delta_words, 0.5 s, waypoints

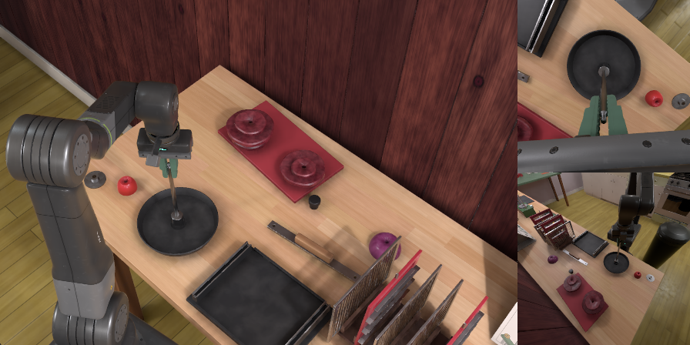R -195 1203 935, 0 100 0, -100 0 5, 9. Base. Camera 1420, 0 79 61, 100 0 0

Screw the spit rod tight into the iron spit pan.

R near 1 cw 62 close 9 B500500500
